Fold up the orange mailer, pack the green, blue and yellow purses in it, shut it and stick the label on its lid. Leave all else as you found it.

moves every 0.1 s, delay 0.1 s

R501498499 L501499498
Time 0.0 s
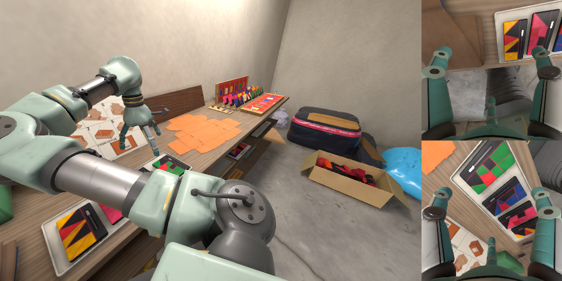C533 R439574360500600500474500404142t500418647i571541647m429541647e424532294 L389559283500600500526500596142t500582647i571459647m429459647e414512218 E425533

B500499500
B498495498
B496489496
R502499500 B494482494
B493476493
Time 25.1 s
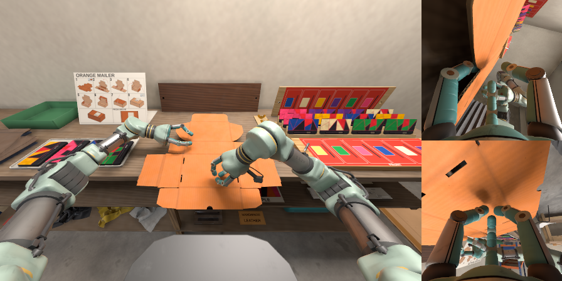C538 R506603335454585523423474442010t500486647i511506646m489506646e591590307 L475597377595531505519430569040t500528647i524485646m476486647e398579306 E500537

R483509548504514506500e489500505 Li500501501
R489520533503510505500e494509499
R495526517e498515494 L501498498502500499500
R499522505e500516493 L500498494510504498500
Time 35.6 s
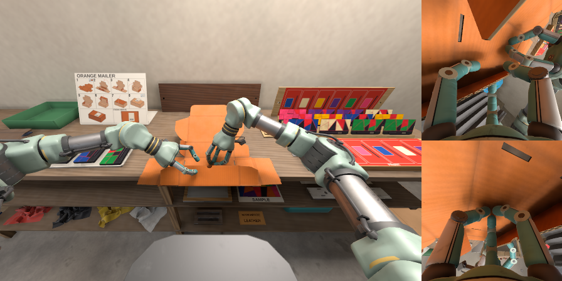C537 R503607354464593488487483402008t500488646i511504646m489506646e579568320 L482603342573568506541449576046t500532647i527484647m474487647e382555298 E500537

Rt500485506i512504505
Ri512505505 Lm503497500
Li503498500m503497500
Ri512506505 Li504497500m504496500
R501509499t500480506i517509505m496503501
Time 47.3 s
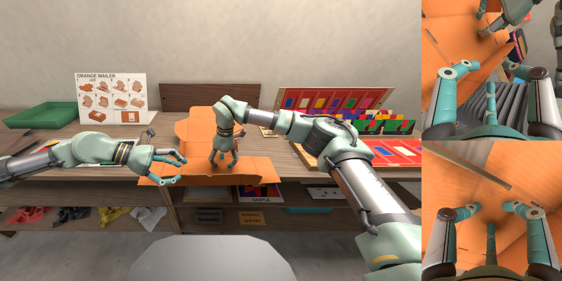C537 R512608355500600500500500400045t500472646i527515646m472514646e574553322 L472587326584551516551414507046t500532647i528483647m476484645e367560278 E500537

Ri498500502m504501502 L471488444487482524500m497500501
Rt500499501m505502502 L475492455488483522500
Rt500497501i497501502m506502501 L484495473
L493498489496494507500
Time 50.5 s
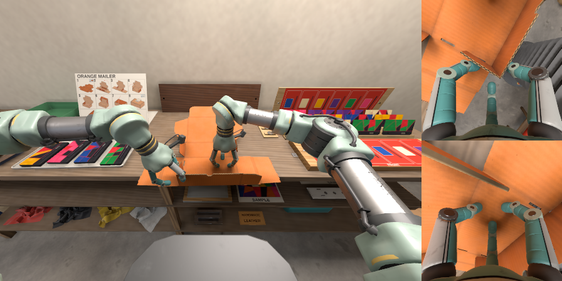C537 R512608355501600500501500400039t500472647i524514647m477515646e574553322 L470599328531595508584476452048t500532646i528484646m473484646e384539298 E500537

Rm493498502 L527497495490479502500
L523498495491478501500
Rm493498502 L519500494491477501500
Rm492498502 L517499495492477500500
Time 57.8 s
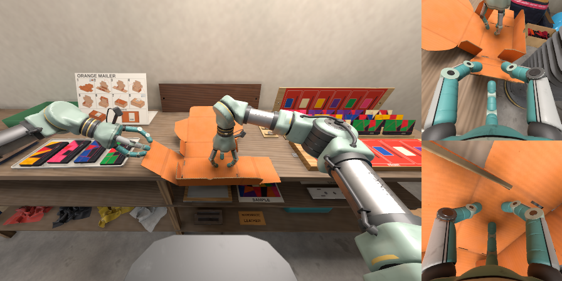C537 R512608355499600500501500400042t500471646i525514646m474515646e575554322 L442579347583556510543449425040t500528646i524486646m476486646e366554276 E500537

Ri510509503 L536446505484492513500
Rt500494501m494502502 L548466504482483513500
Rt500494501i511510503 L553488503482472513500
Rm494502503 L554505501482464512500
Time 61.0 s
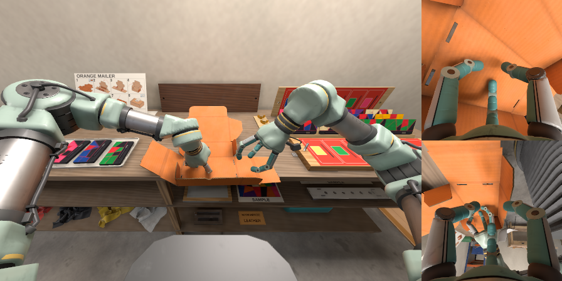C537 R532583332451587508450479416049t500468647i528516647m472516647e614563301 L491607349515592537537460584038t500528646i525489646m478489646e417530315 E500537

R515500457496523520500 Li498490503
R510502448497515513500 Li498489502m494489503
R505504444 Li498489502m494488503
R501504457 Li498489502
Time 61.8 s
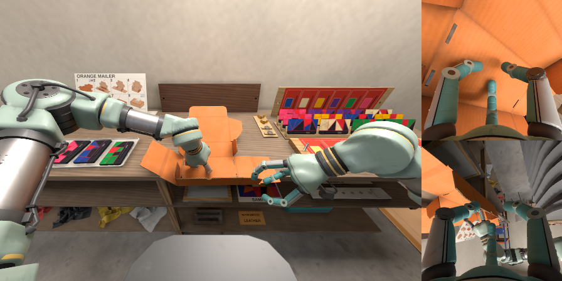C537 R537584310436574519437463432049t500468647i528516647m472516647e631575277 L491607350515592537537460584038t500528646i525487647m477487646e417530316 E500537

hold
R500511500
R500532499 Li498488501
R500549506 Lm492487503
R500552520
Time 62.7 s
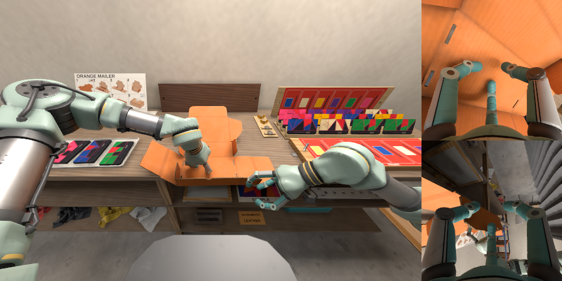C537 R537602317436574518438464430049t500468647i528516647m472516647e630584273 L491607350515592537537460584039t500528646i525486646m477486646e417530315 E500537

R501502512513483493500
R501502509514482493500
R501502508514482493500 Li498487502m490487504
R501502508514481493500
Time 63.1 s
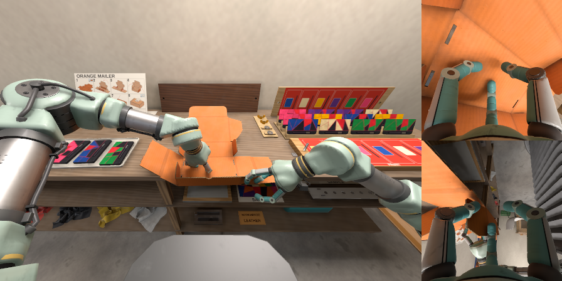C537 R537604323438576517450478417049t500468647i528516647m472516647e629583276 L491607350515592537537460584039t500528646i524486647m477486646e417530315 E500537

R500501508514481492500 Lm489487504
R499500508513481491500
R496498508512481489500
R494497508511481488500
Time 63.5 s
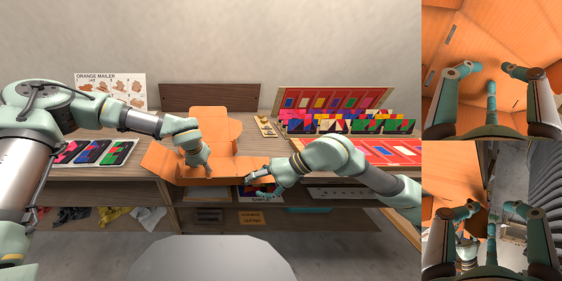C537 R538605325441579517468496406048t500468646i528516647m472516647e628581279 L491607350515592537537460584039t500528646i524486647m477486646e417530315 E500537

R493495508510481487500 Li498487501
R492495508509481487500 Lm488486504
R489492507506483486500
R483488507502487484500
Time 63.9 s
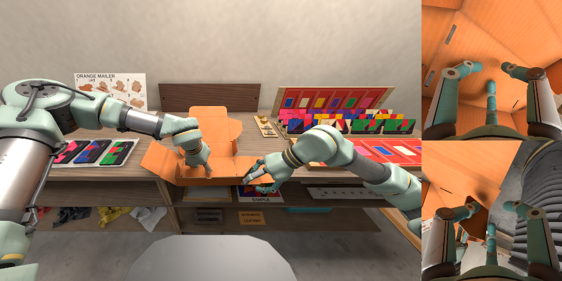C537 R536604328449585514489510401048t500468646i528516647m472516647e624577287 L491607350515592537537460584039t500528646i524486647m477486646e417530315 E500537

R474484504497493482500
R465483502492500483500
R461485499489508486500 Lm487487504
R464490496489515491500
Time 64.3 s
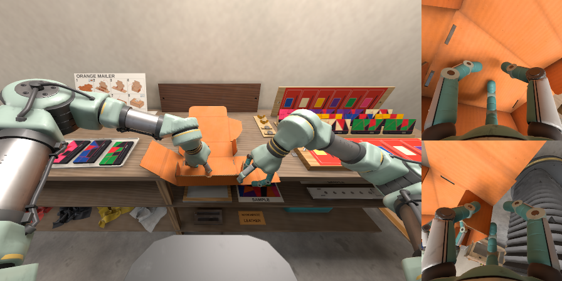C537 R530600329464593509502510401048t500468647i528516647m474517646e613569301 L491607350515592537537460584039t500528646i524486647m477486646e417530315 E500537

R470495494489520495500m498498500
R475497493490522498500 Lm487487504
R479499493491523499500m498498501
R482499493492523500500m498498501
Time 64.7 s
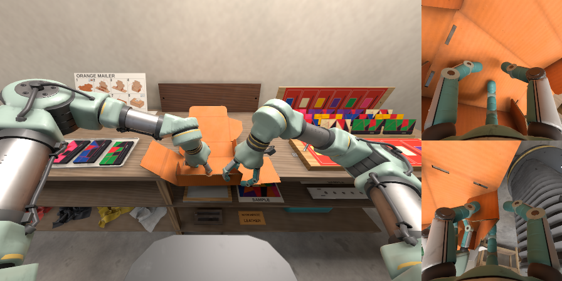C537 R520598328473596502484498401048t500468647i528516647m473517646e600565310 L491607350515592537537460584039t500528646i524486646m476486646e417530315 E500537

R483499493492523499500 Lm486487504
R484499493492523499500m498498500
R487499494493519499500t500501500
hold
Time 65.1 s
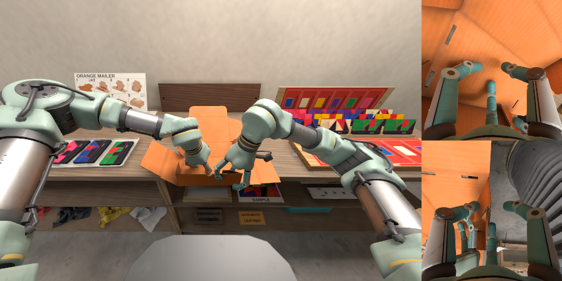C537 R514598325474597500459489410049t500467647i528516647m473516647e594566314 L491607350515592537537460584039t500528646i524486646m476486646e417530315 E500537

R497499498498506500500t500502500
Li499487501
Li500487502
Rt500502499m497500500 Lm486486505
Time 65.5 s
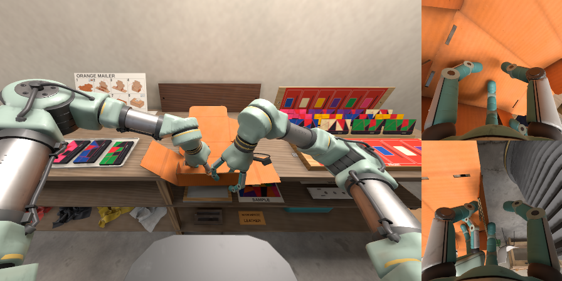C537 R513598325474597499449486415048t500467647i528516647m473515647e592567314 L491607350516592537537460584039t500528646i523486646m476486646e417530315 E500537

R504500502502492500500
R512500506507479501500t500503499
R523500509511467502500 Lm485486504
R532499511514461503500
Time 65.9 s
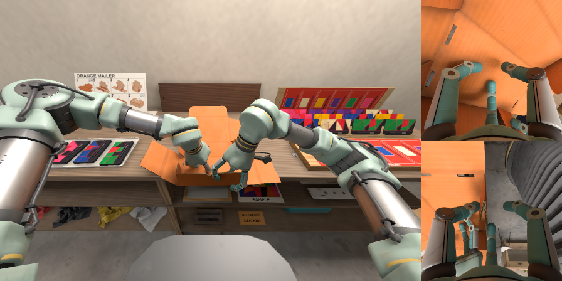C537 R514598326474596500460489409049t500469646i528516647m470516647e593567314 L492607350516592537537460584039t500528646i523486647m476486647e418530315 E500537

R537489510515461506500t500501500m500499500 Li501488502
R538472507515466511500m501499500
R531466504512475513500t500499500m502499500
R519473501508485509500
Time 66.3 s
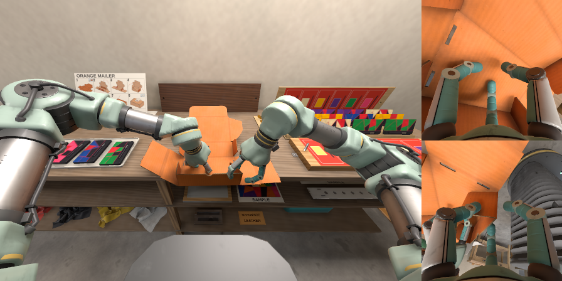C537 R526594329466594503501504400048t500470646i528516647m470516647e606564307 L491607350516592537537460584039t500528646i523486647m476486647e417530315 E500537

R508487500m502500500 Li502488502
R501496500501498501500 Lm484486504
hold
hold
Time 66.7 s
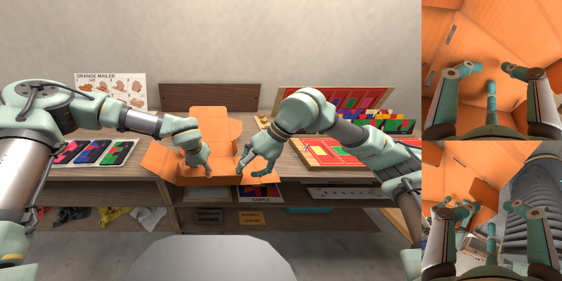C537 R529589329460591505510509401048t500468646i528516647m472516647e612562302 L491607350516592537537460584039t500528646i523486647m476486647e417530315 E500537

Lm484485504
hold
R506498500496506502500t500502500i496498499m504498499
R516497501490516506500t500512496i484491493m517491493 Li503488502
R527496501483526510500t500503500i495498499m505497499
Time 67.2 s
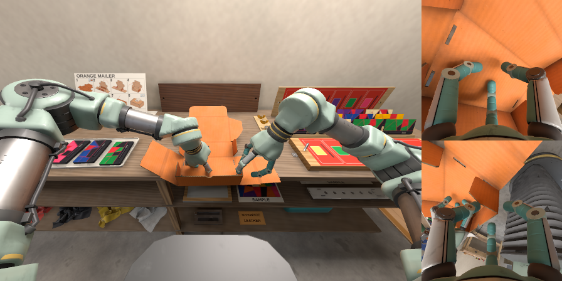C537 R529589329460591504508508401047t500469646i527516647m473515647e612562302 L491607350516592537537460584039t500528646i523486647m476486647e417530315 E500537

R533495502480531512500t500513495i484491493m516491493
R535494502478533512500t500496502i506503503m493504503 Lm483485504
R535494501478534512500i506503503m493504503
R534494501478534512500
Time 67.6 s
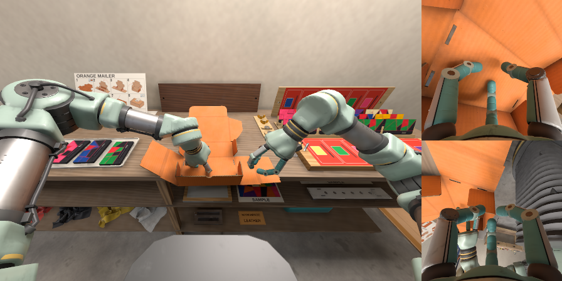C537 R538587330449586500478488403020t500479643i515509642m486508642e620567294 L491607350515592537537460584039t500528646i524486647m476486646e417530315 E500537

R534495501479534512500 Li503488502
R535500502477532512500
R535511502475530513500 Li504488502m482485504
R535521503472527514500
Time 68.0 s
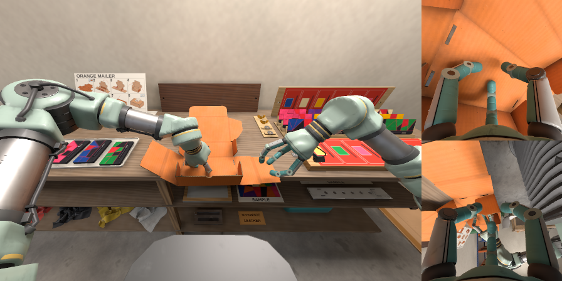C537 R549586330438579502448460424039t500472646i523513646m476514646e628571283 L491607350516592537537460584039t500528646i524486647m476486646e417530315 E500537

R535529504470525515500
R536532504470524515500 Li504489502
R536533504470524515500
R529538503474521512500e504520479 Lm481485504
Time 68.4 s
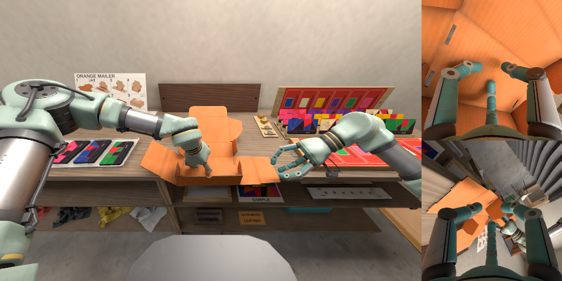C537 R560593331426567498439431460039t500472646i524514646m476514646e633576273 L491607350516592537537460584039t500528646i524486646m477486646e417530315 E500537

R516546502483514508500
R496543500491507504500
R476528499
R467499500 Lm480485504
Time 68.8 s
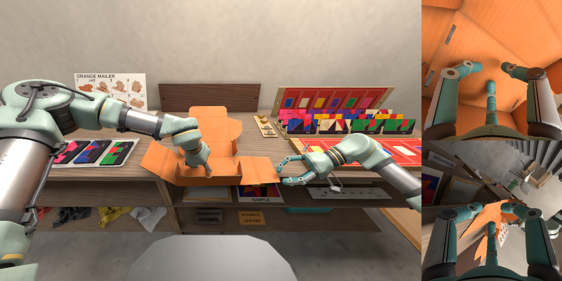C537 R567607332418557498443418489039t500472646i524514646m476514646e634583266 L491607350515592537537460584039t500528646i524486646m477486646e417530315 E500537

R469469503
R471448508
R470440512
R462443517
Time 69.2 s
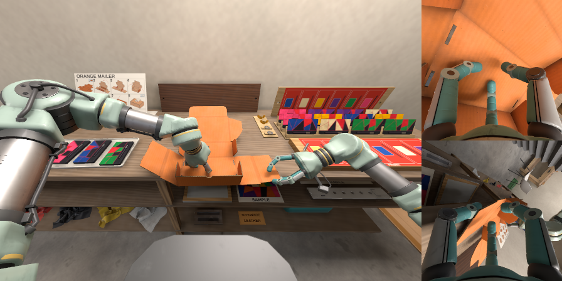C537 R558602333418557498443418490040t500472646i524514646m476514646e631584271 L491607350516592537537460584039t500528646i524486646m477486646e417530315 E500537

R456449521t500501500 Lm479485504
R449456523t500502500
R444464522 Li504490502
R438472518
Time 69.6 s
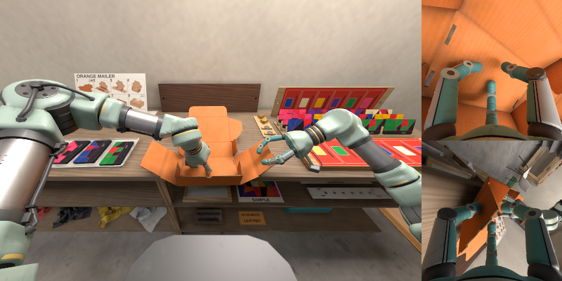C537 R545585340418557498443418490040t500471647i524514646m476514646e624581285 L491607350515592537537460584039t500528646i524486646m477486646e417530315 E500537

R434480513t500502500
R443487508 Li505490503m478485504
R463493504
R493491503i499499500
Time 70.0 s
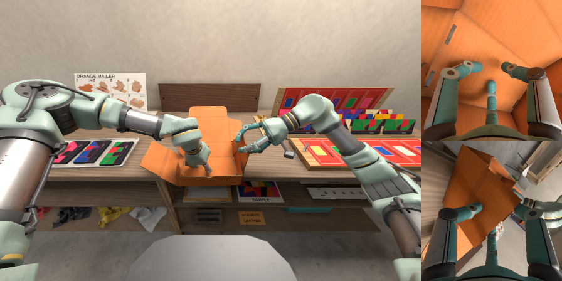C537 R525578344418558497443418490042t500470647i525515647m476514646e612579299 L491607350516592537537460584039t500528646i524486646m476486646e417530315 E500537

R523486504t500507498
R544479504503497499500i499497500 Lm478484504
R552476503507494495500t500506498
R548476499514488489500t500503499 Li506489503
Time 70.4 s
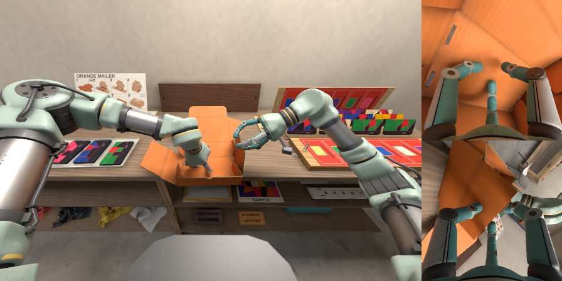C537 R528574346418558498443419490040t500473647i525514647m476514646e613576299 L491607350516592537537460584039t500528646i524486646m476487646e417530315 E500537

R540478496520483484500 Lm478483504
R526483499522477479500t500499500i500501500
R508490508519474475500t500497501
R491497519514472472500
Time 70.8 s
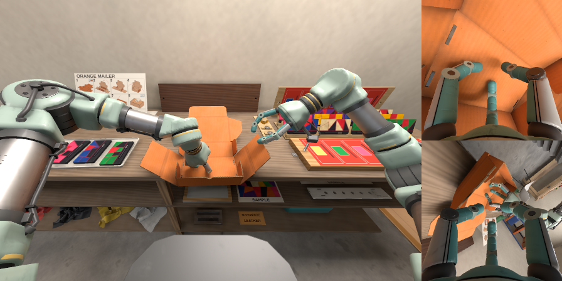C537 R542567345429570497435432465037t500475646i524513647m476514646e617563297 L491607350515592537537460584039t500528646i524486646m476487646e417530315 E500537

R480503528511472470500 Li506489503
R475505532509471469500t500499500
R473506532509471469500
R473506532509471469500 Lm478482504
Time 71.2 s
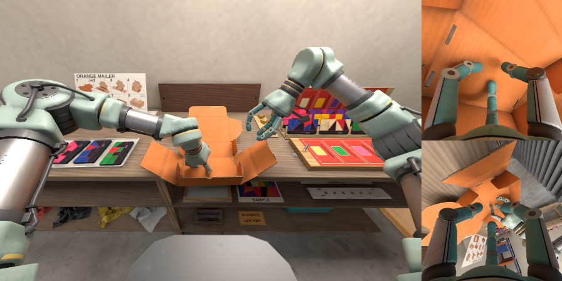C537 R539568353456589490434461436040t500473647i524514647m476514646e603545308 L491607350515592537537460584039t500528646i524486646m476487646e417530315 E500537

R473507531509472469500 Li507489503
R479506526508476474500
R487503516505485483500
R495501507503493492500
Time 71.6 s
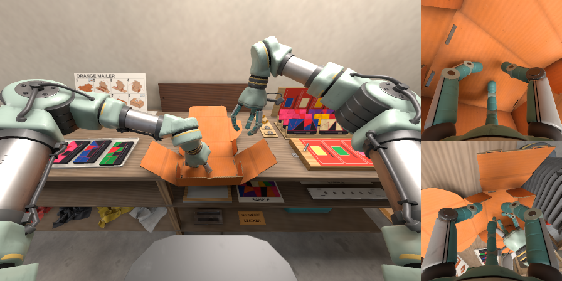C537 R531571363493599491449488415040t500472646i524514647m476514646e579529316 L492607350516592537537460584039t500528646i524486646m476487646e418530315 E500537

hold
Li508488503
hold
R500503500t500504500i496497500m503498500
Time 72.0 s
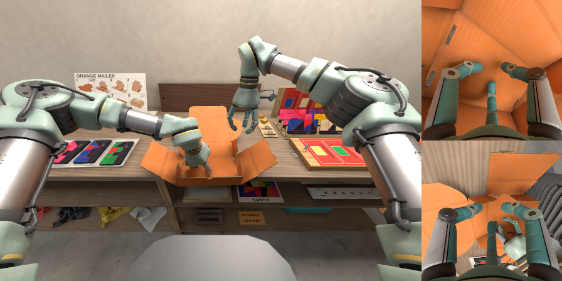C537 R530572365500600493454494411040t500472646i524514647m476514646e574527316 L491607350516592537537460584039t500528646i524486646m476486646e417530315 E500537

R498521503500498500500t500512500i490494500m510494500 Lm479481504
R496540507500497500500t500508497i489493495m510494496
R495551508t500502500i497498499m502499500 Li509488503
R496549509500498500500t500502500i498499500m503499500
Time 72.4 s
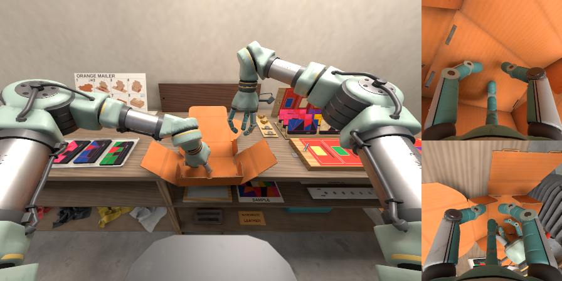C537 R530577366500600493455494411023t500481646i517510646m483510646e575530317 L492607350516592537537460584039t500528646i524486646m476486646e417530315 E500537

R498542508t500513495i485492493m515492493
R499536507t500501501i500500501m501499501
R500525505t500503499i495497498m505497498 Li509489503
Rt500509496i488493493m512492493
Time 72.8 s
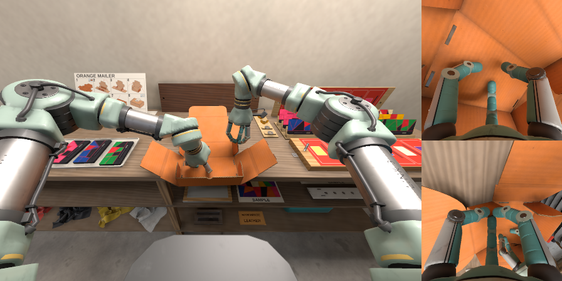C537 R528592369501600493457494410005t500488643i508504642m491505643e574540320 L492607350516592537537460584040t500528646i524486646m476486646e417530315 E500537

Rt500516491i481489487m519489487
Rt500513494i484492490m516491490
Rt500504499i492499497m509496496
Rt500501500i496501499m505498498 Li510489503
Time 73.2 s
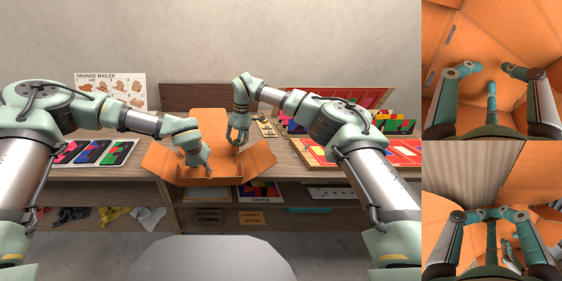C537 R528595370501600493457494410001t500491642i507501642m492504643e574542320 L492607350516592537537460584040t500528646i524486646m476486646e417530315 E500537

Rt500499501i498502500m504498499
Rt500498501i500503501m502499500
R501500499t500497501i501505501m500500501
Rt500497501i502505502m499501500 Lm479481504
hold
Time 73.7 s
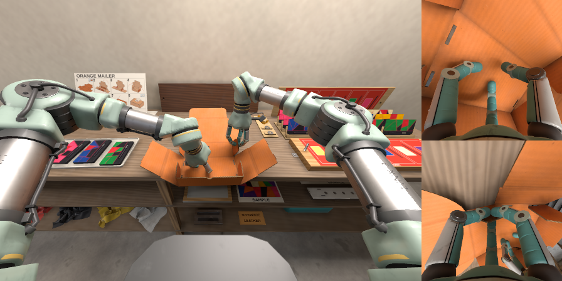C537 R528595370500600493457494410005t500489644i508503643m491505644e574542320 L492607350516592537537460584040t500528646i524486646m476486646e417530315 E500537

Rt500499501i501502501m499500500
Rt500497502i505503503m496502503
Ri505503503m495502503
Li511489503
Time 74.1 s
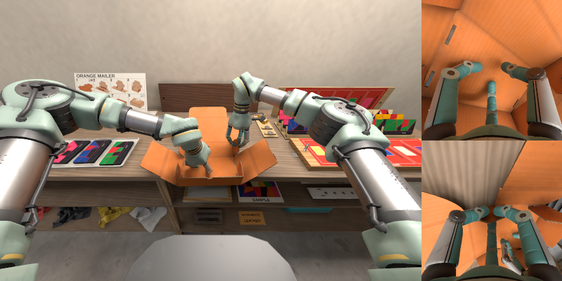C537 R529595370501600493457494410012t500485646i512507646m488507646e574542320 L492607350516592537537460584040t500528646i524486646m476486646e417530315 E500537

Rt500505500i496498500m503498500
R499499499t500505500m505497500
R498499499500501500500t500505500i494497499
Rt500505500i495497500m505497500
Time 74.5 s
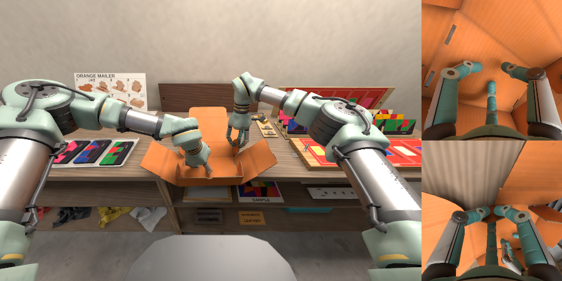C537 R528595369501600493457494410008t500489647i511506647m489506647e574542320 L492607350516592537537460584040t500528646i524486646m476486646e417530315 E500537

R498499499500502500500t500505500i495497500m501500500 Lm478481504
R498500499t500501500i494497499m501500499
R498500499t500502498i496498497m505497497
R498500499500501500500t500505497i493497496m510493495
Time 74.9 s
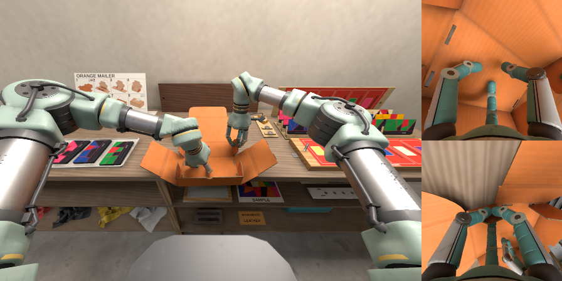C537 R528595369500600493455494411004t500491647i507504648m489506648e573542320 L492607350516592537537460584040t500528646i524486646m476486646e417530315 E500537

R498500499500502500500t500509495i490495493m514491492
R498499500i489495493 Li511490504
R498499500
R498499500500501500500i490496494
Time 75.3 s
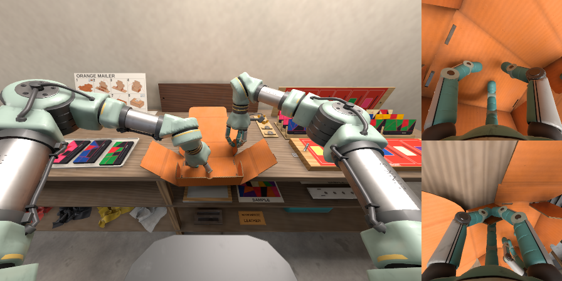C537 R527595369500600493454494412001t500492646i507503646m491505647e573542320 L492607350516592537537460584040t500528646i524486646m476486646e417530315 E500537

R498499494501501500500
R499498484503501500500m512492493e514506498
R500499477507501500500
R501500474513500500500
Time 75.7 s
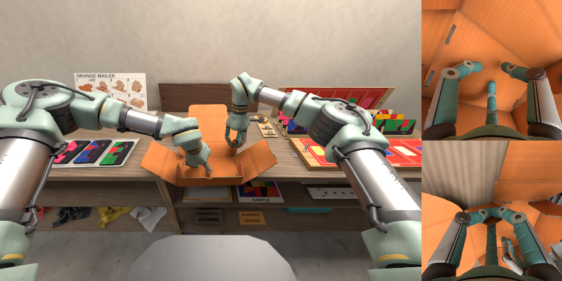C537 R526595367500600495453496412001t500492646i507503646m491505647e574543320 L492607350516592537537460584040t500528646i524486647m475486647e418530315 E500537

R501502476518500501500
R501504477521500501500i490495494m513493493
R501506478522500501500
R501508479522500501500
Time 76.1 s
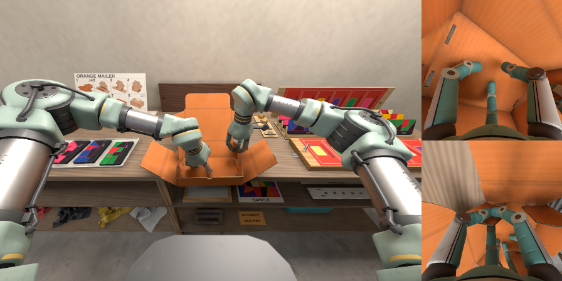C537 R527596360500599515452513413001t500493646i507503646m490504647e586547317 L492607350516592537537460584040t500528646i524486647m476486647e417530315 E500537

R500509480521500501500
R500510481521500501500
R500509484517500500500m514495493
R500505489511499500500
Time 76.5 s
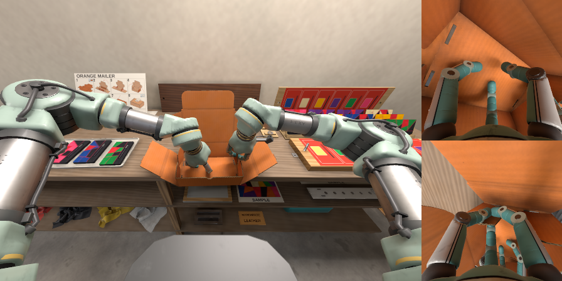C537 R527599355499592539452534419001t500493646i507502646m490504647e594551314 L492607350516592537537460584040t500528646i524486647m476486647e417530315 E500537

R500502494 Li511490503m479481504
hold
hold
hold
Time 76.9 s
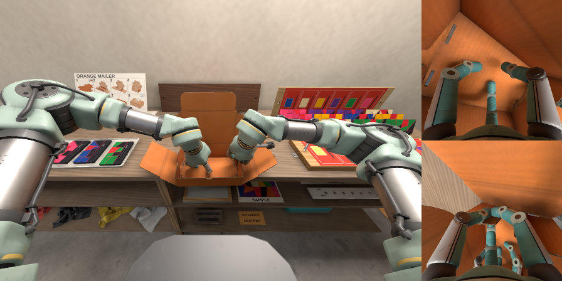C537 R527600353498589546452540421001t500492646i506502646m490504647e596553313 L492607350516592537537460584040t500528646i524486647m476486647e417530315 E500537

R500501498500500500500 L499489496t500503500i514489502m476480503
R500503497501500500500t499515491i480490485m524490483 L499467495t500509500i520485501m469476501
R500504496502501500500t499525483i469483472m535483469 L500445495i520485501m470476500
R500505495t499530478i464481463m540480460 L500433495501503500500i502500499m493496498
